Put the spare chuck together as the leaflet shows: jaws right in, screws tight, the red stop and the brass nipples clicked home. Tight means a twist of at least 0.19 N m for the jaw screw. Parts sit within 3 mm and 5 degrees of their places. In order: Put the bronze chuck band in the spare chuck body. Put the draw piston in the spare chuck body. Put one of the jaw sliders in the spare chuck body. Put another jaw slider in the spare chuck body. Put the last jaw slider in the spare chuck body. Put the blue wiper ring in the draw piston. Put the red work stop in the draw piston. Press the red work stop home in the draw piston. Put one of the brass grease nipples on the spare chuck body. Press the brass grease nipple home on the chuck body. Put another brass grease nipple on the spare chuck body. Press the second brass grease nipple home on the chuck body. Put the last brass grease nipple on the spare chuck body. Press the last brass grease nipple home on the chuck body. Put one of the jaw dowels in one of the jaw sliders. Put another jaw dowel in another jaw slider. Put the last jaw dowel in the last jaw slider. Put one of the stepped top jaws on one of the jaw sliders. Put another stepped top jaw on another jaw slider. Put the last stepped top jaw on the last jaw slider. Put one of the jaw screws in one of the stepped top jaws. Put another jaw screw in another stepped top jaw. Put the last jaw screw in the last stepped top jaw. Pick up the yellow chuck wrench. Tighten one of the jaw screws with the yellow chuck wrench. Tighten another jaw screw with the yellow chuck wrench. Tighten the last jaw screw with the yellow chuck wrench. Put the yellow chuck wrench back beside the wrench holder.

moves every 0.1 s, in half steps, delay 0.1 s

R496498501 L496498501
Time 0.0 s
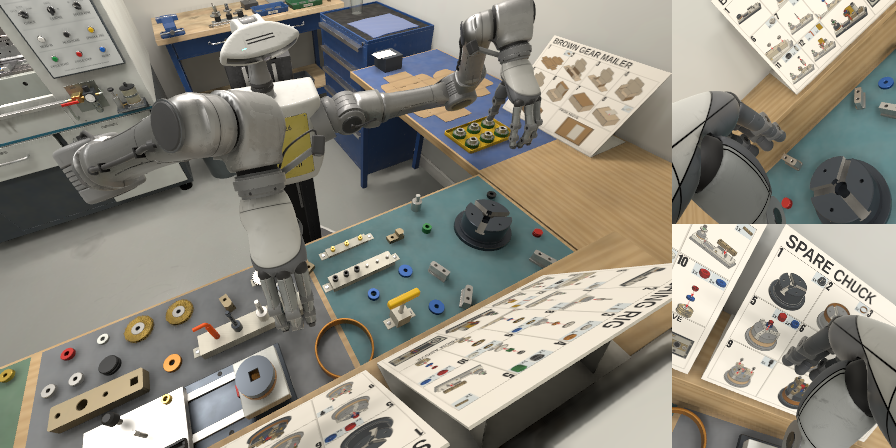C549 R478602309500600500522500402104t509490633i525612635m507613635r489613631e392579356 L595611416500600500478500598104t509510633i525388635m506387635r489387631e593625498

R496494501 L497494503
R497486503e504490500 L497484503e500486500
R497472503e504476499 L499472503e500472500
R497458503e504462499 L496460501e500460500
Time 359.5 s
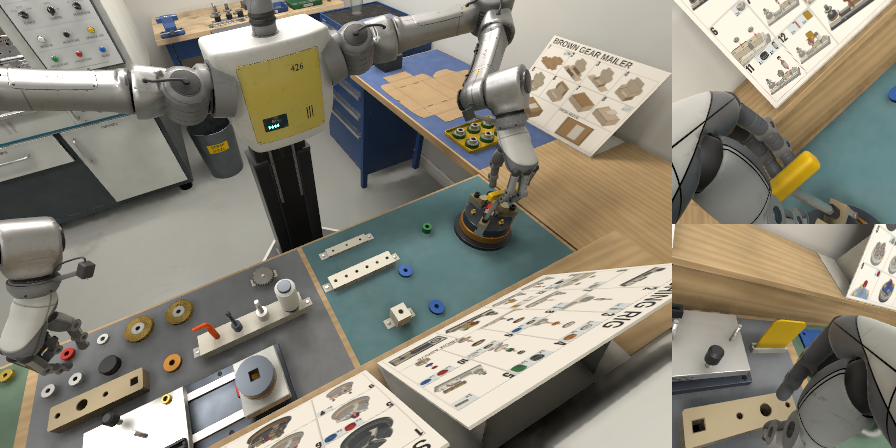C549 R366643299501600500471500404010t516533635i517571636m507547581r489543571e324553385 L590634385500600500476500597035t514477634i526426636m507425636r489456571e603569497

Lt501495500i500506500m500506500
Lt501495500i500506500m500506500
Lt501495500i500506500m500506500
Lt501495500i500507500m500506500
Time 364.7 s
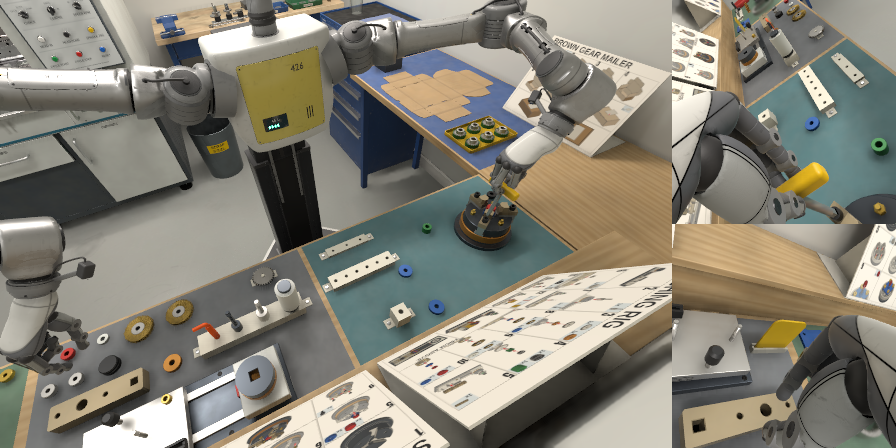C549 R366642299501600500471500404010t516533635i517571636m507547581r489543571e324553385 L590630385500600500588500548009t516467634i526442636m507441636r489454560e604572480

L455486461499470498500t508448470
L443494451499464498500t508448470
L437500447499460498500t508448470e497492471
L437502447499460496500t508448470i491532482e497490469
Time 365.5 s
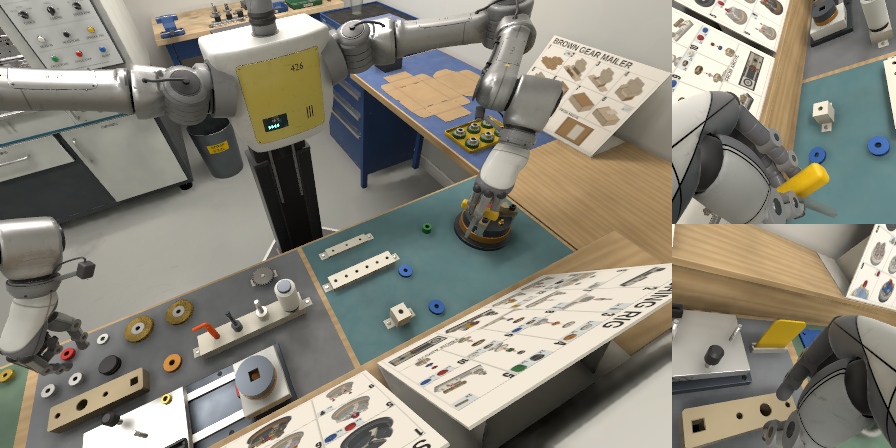C549 R366643299501600500471500404010t516533635i517571636m507547581r489543571e324553385 L568628365504600502553497585009t516467634i527442636m507441636r489454560e603569471

L437512447497460497500t508448470
L434510446497460497500t508448470
L436512445497460497500t508448470
L437514447497460499500t508448470
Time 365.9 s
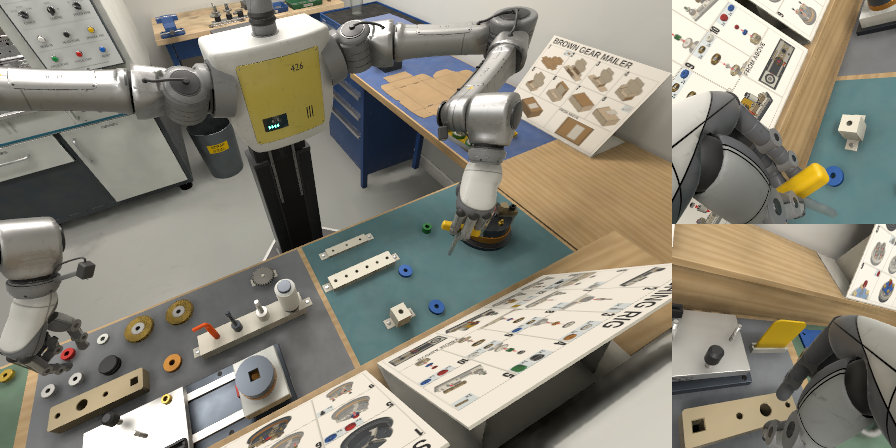C549 R366643299501600500471500404010t516533635i517571636m507547581r489543571e324553385 L555631353504600502527496596009t516467634i527442636m507441636r489454560e601572458

L440518448499460498500t509448470
L440518448499460496500t509448470e461528408
L440520448499460496500t509448470e454524406
L440522448499460498500t509448470
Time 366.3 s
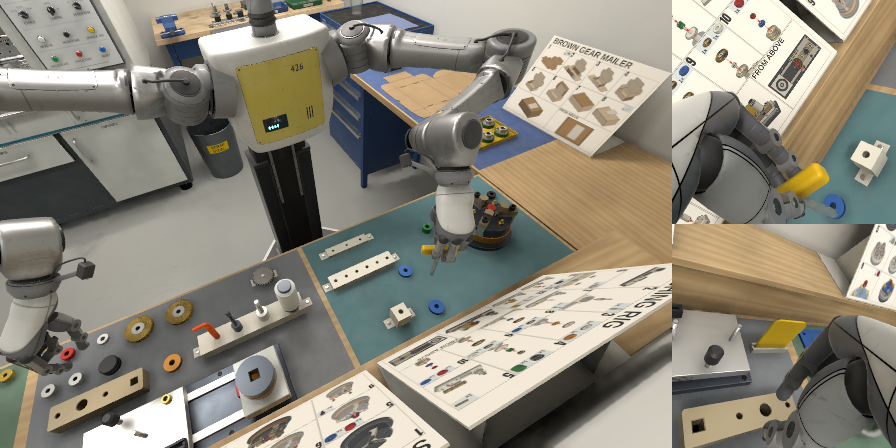C549 R365643299501600500471500404010t516533635i517571636m507547581r489543571e324553385 L543635342505600504499496600009t516467634i527442636m507441636r489454560e595578441

L441524447501458497500t509448470i491532481
L445528450501460497500t509448470
L449532455499462498500t509448470m497523486
L459534466499468498500t509448470
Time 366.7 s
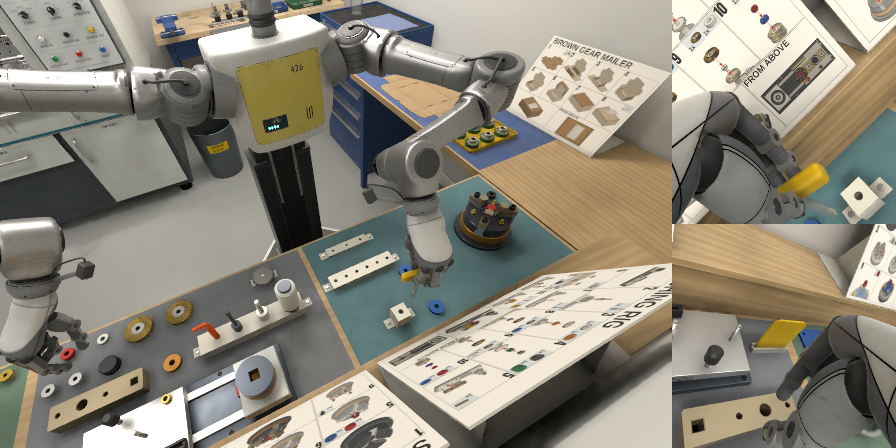C549 R365643299501600500471500404010t516533635i517571636m507547581r489543571e324553385 L533639332504600506475495597009t516467634i526442636m507441636r489454560e583584422

L476528481499478498500t509448470
L489520494499486498500t509448470
Lt509448470
Lt509448470
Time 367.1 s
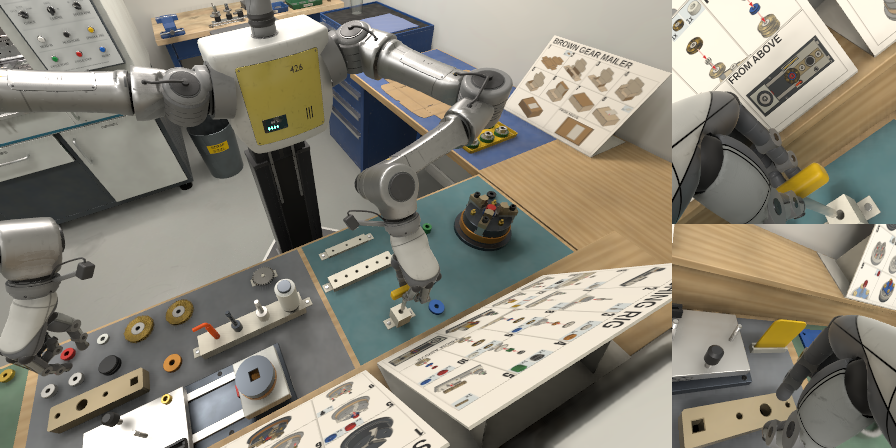C549 R365643299501600500471500404010t516533635i517571636m507547581r489543571e324553385 L527646327504600507457495590009t516467634i526442636m507441636r489454560e575588414

Lt509448470
Lt509448470
L499500503t509448470
L497500503497500499500t509448470
L498502505t509448470
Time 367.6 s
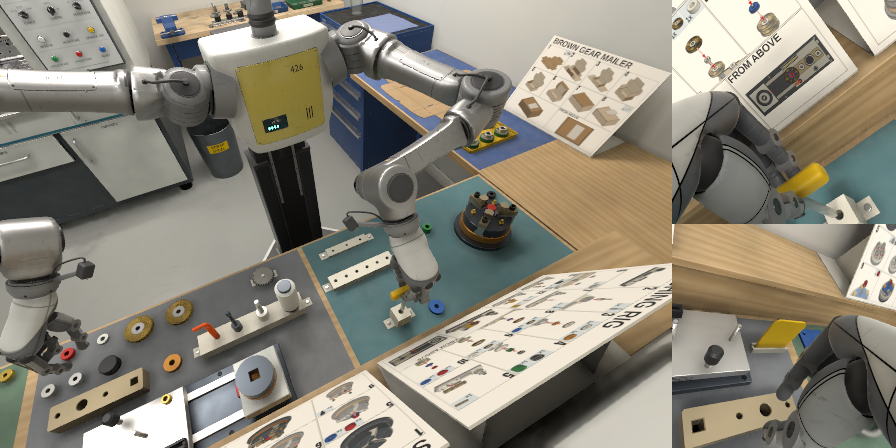C549 R365643299501600500471500404010t516533635i517571636m507547581r489543571e324553385 L527646327504600507457496590009t516467634i526442636m507441636r489454560e575589413

L498502507497500499500t509448470
L498502505497500499500t509448470
Lt509448470i491533480
Lt509448470
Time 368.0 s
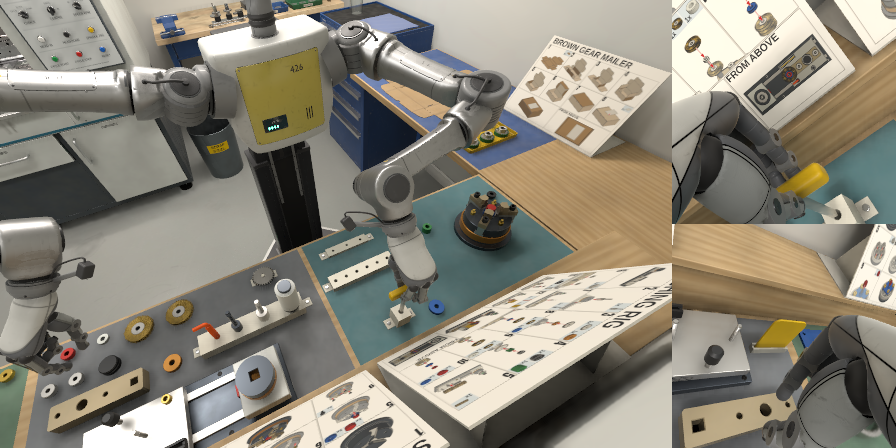C549 R365643299501600500471500404010t516533635i517571636m507547581r489543571e324553385 L526647327505600505457498590009t516467634i526442636m507441636r489454560e575590414

L501498504t509448470
Lt509448470
Lt509448470
Lt509448470
Lt509448470
Lt509448470
Lt509448470
Lt509448470
Lt509448470
Lt509448470
L501500504t509448470
L503504503t509448470
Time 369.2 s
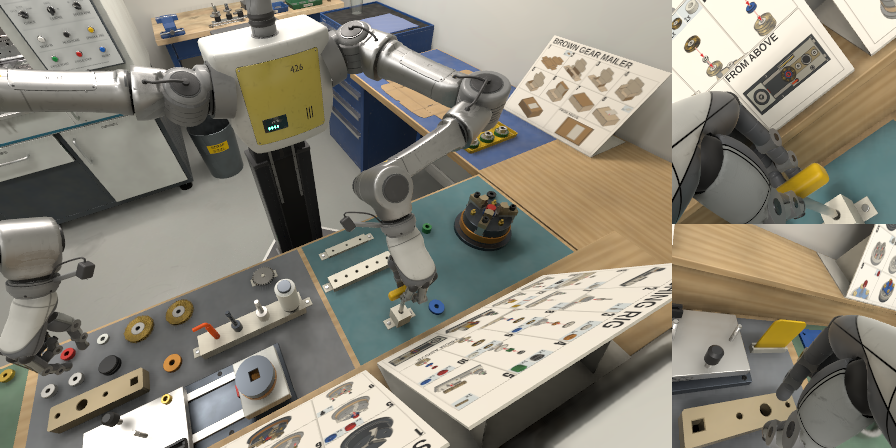C549 R365643299501600500471500404010t516533635i517571636m507547581r489543571e324553385 L526647327505600505457498590009t516467634i526442636m507441636r489454560e575590414

L503508503t509448470
L501508504t509448470e497498497
Lt509448470e497498497
Lt509448470i491533480
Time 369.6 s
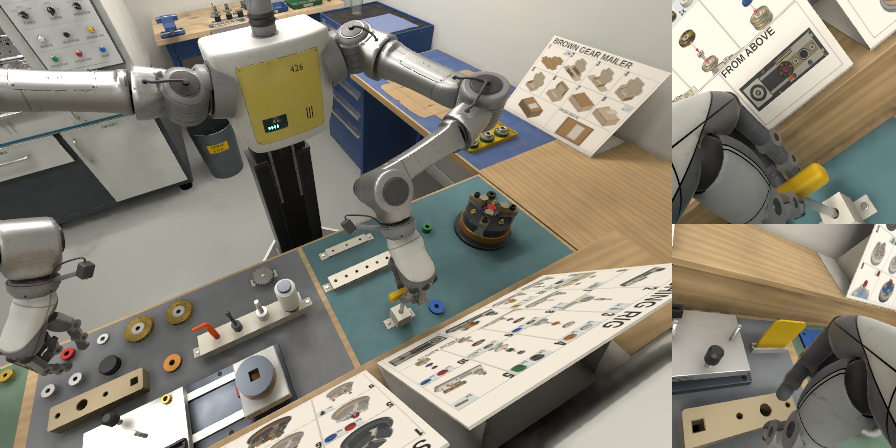C549 R366643299501600500471500404010t516533635i517571636m507547581r489543571e324553385 L526649327505600505457498590009t516467634i526442636m507441636r489454560e575591414

Lt509448470
L501498502t509448470
Lt509448470
L501506502t509448470
L501514504t509448470
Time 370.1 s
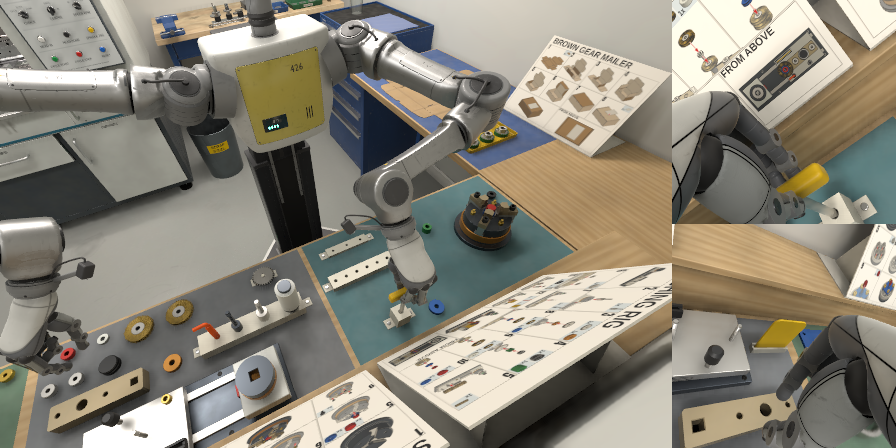C549 R365643299501600500471500404010t516533635i517571636m507547581r489543571e324553385 L526649327505600505457498590009t516467634i526442636m507441636r489454560e575590414

L500522504t509448470
L500528504499500503500t509448470i491534479
L501528502t509448470
L501524504t509448470
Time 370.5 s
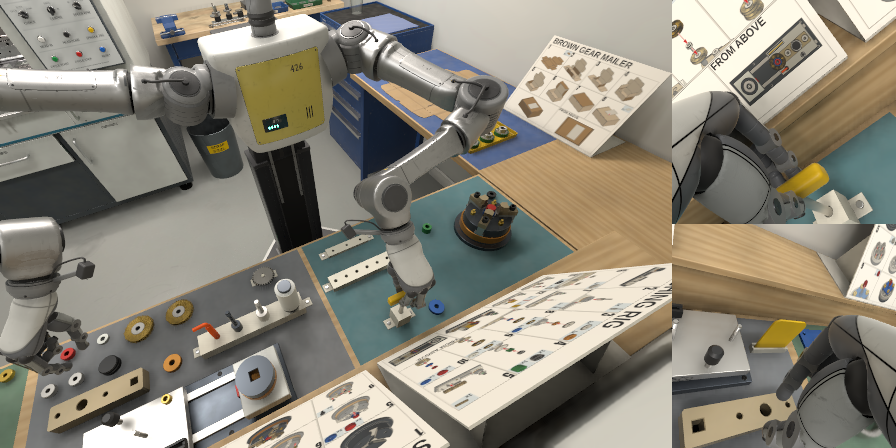C549 R365643299501600500471500404010t516533635i517571636m507547581r489543571e324553385 L526653327505600505457498590009t516467634i526442636m507441636r489454560e575594414

L501512502t509448470
Lt509448470
Lt509448470
L500498504t509448470
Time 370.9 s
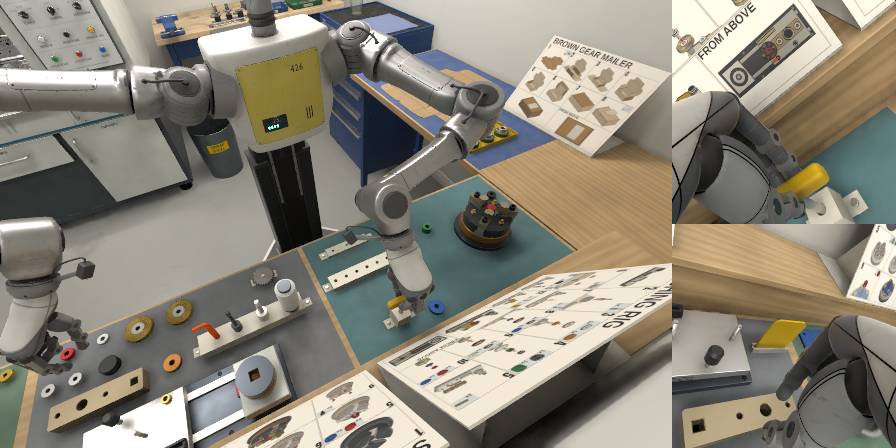C549 R366643299501600500471500404010t516533635i517571636m507547581r489543571e324553385 L526657327504600505457498590009t516467634i526442636m507441636r489454560e574596414

Lt508454477i492530483m498519489
Lt503479494i497513495m499508496
Lt500501500i500499500m501500500
Lm501499500
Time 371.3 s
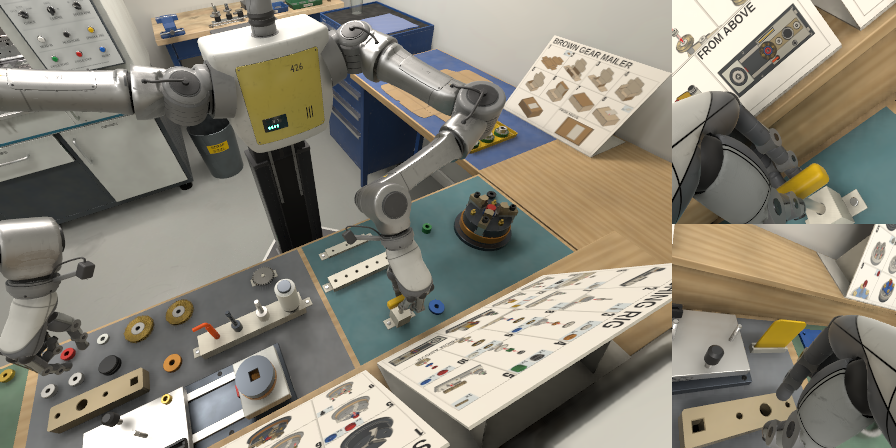C549 R365643299501600500471500404010t516533635i517571636m507547581r489543571e324553385 L526657327504600504457498590011t515468635i526442636m507441636r489454560e574596414

L501500502
Lt500499499i500500499m500499499
Lt500501499i500498499m500498499
L501498504t500503499i500493499m500493499r500501502
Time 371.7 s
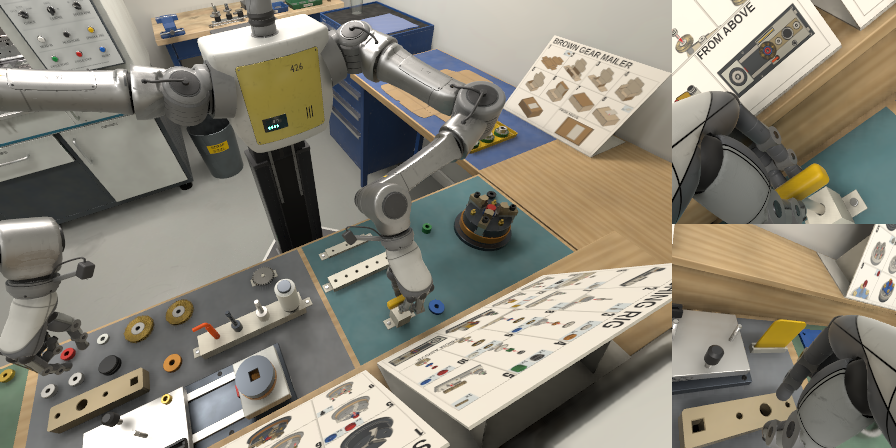C549 R365643299501600500471500404010t516533635i517571636m507547581r489543571e324553385 L526657327504600504457498590014t515470634i526440636m508439636r489454560e574596414

Lt499505500i499488499m499490500r500501506
Lt499506500i499488500m499489500r500503507
Lt499507500i500489500m499490500r500502507
Lt499508500i500491500m500490500r500501505
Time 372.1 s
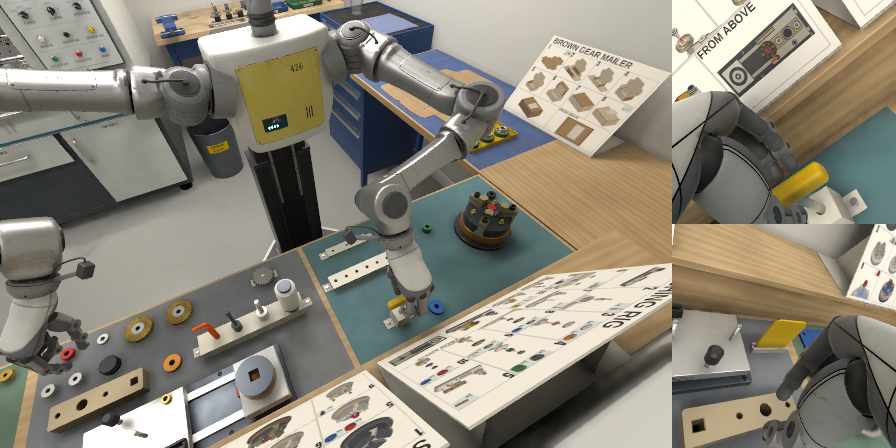C549 R365643299501600500471500404010t516533635i517571636m507547581r489543571e324553385 L526657327504600504458498590032t514476634i525427635m507427635r489456567e574596414

Lt499505500i500494500
Lt500501500
hold
Lt500498500
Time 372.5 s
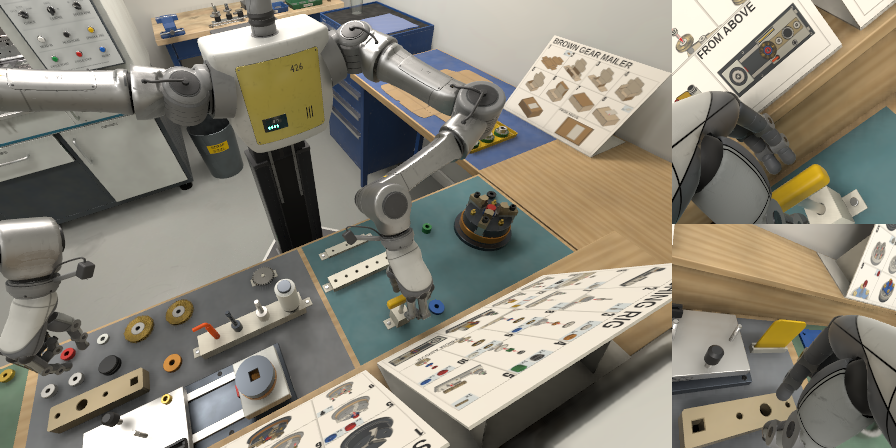C549 R365643299501600500471500404010t516533635i517571636m507547581r489543571e324553385 L526657327504600504457498590045t513481634i525420635m507419635r489457571e574596414

hold
hold
L501496502
hold
hold
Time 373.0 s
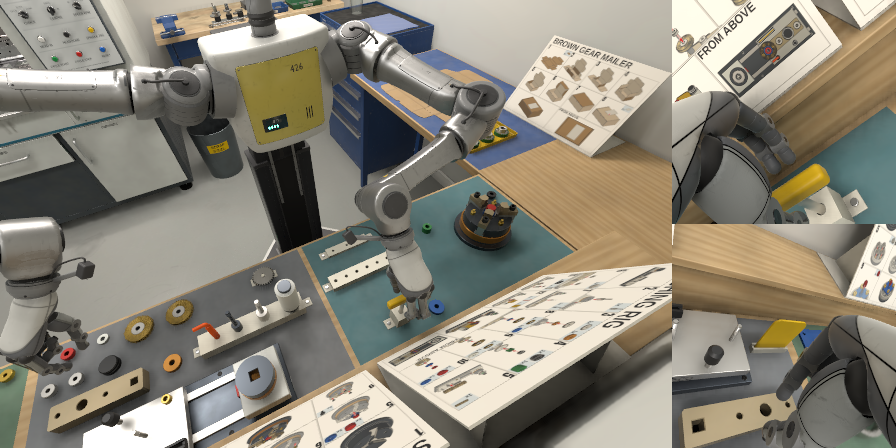C549 R365643299501600500471500404010t516533635i517571636m507547581r489543571e324553385 L526657327504600504457498590044t514480634i525419635m507419635r489457571e574596414

L500490504
L500482504
L501472504
L501464504e500474496
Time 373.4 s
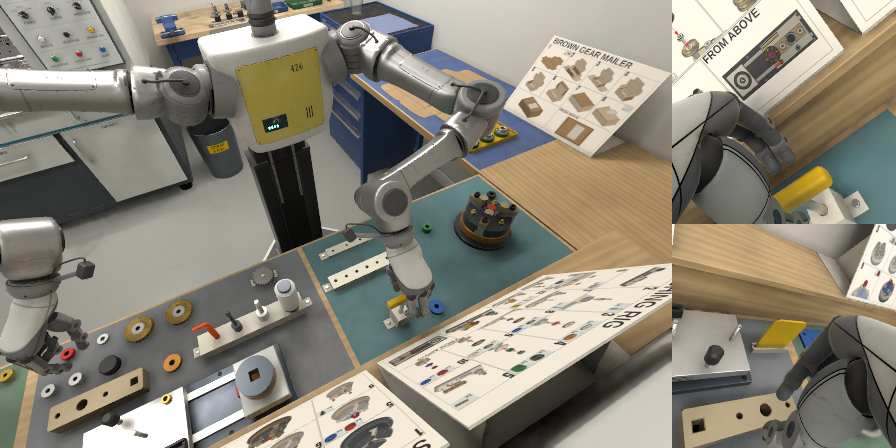C549 R365643299501600500471500404010t516533635i517571636m507547581r489543571e324553385 L526655327504600504457498590044t514480634i525419635m507419635r489457571e575595414

L498452507
L495440515
L485432534
L473426553
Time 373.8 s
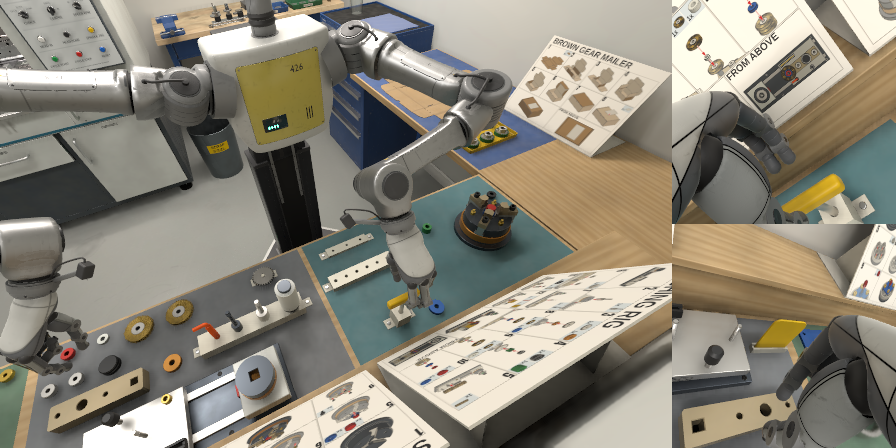C549 R365643299501600500471500404010t516533635i517571636m507547581r489543571e324553385 L525645329504600504458498591044t514479634i525419635m507419635r489457571e576589414

L465434567e509462507
L464448569e507462506
L472468556e503478501
L480484538
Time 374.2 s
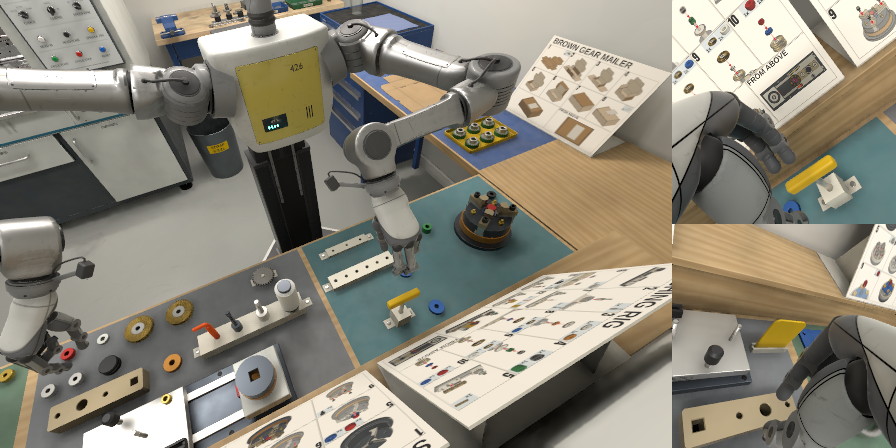C549 R365642299501600500471500404010t516533635i517571636m507547581r489543571e324552385 L518633342504600503458499591044t514479634i525419635m507419635r489457571e578582416

L491496521
hold
hold
hold
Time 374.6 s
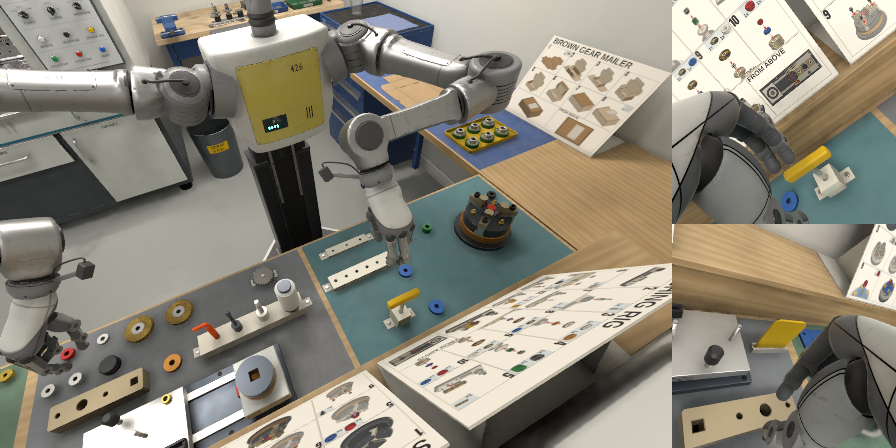C549 R365643299501600500471500404010t516533635i517571636m507547581r489543571e324553385 L517632345504600504457498590044t514479634i525419635m507419635r489457571e579581417

hold
hold
hold
hold
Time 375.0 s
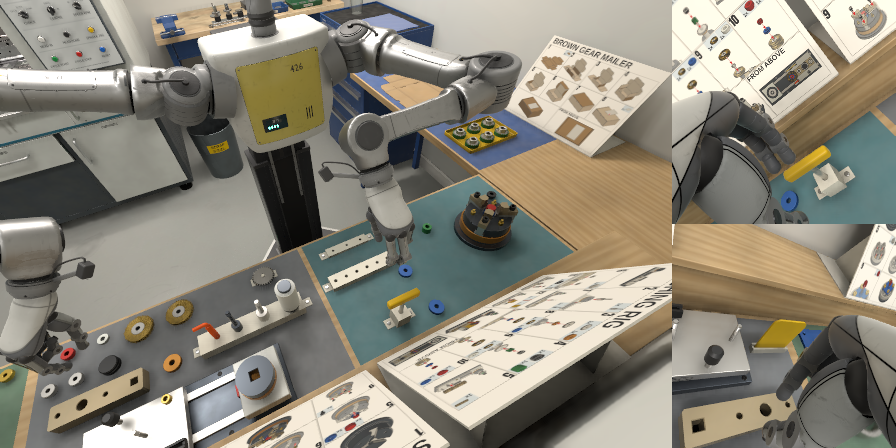C549 R365643299501600500471500404010t516533635i517571636m507547581r489543571e324553385 L516632345504600504457498590044t514479634i525419635m507419635r489457571e578581417

hold
hold
hold
hold
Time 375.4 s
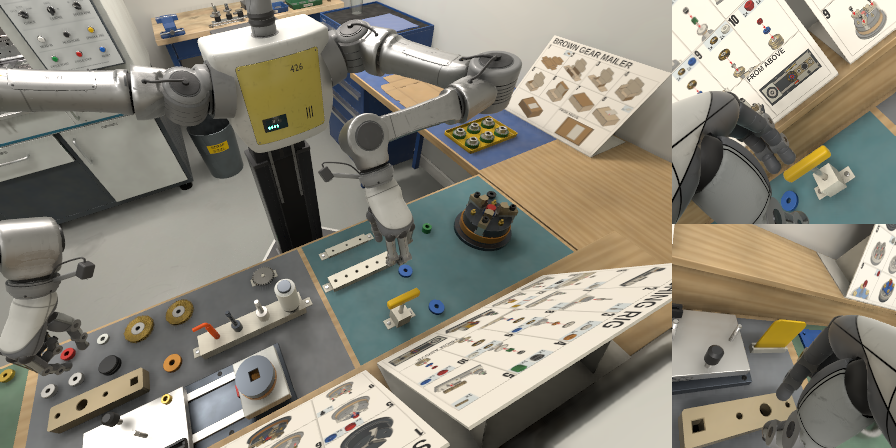C549 R365643299501600500471500404010t516533635i517571636m507547581r489543571e324553385 L516632345504600504457498590044t514479634i525419635m507419635r489457571e578581417

done
